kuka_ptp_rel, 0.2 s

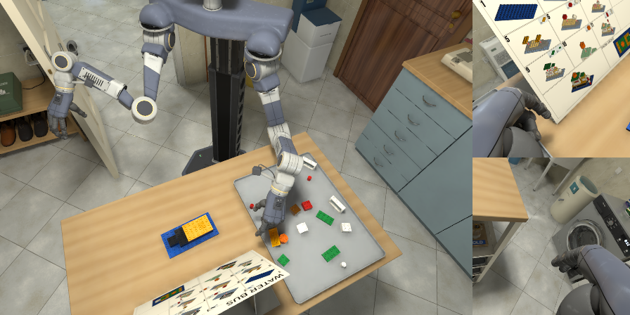R joints -8 64 64 103 -28 -108 -67, 470 -400 1041, 0 0 -100, 100 0 0, 96, tips 15 -12 123, 21 106 124, 4 106 125, -13 107 122, -28 104 102. L joints 57 34 -33 92 36 -79 14, 540 374 957, 15 -36 -92, -92 -38 -1, 51, tips 15 -2 124, 15 -92 125, 7 -43 74, -10 -40 66, -22 -39 60. Torso joints 619. Base. Camera 912 404 1845, -55 -18 -82, -36 93 4

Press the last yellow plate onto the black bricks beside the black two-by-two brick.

L: PTP_REL {A1 3.06, A2 1.75, A3 4.83, A4 -5.90, A5 6.60, A6 1.05, A7 -4.10}
L: GRIP(51.0)
